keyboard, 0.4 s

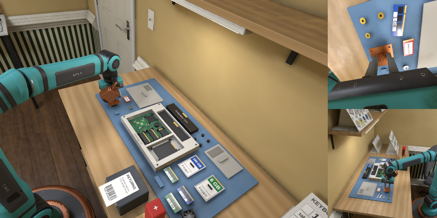R -212 693 820, 0 100 0, 84 0 54, 25. Base. Camera 743, 6 67 74, 100 -8 0

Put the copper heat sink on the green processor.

> d59 r26 s53 q1 x8
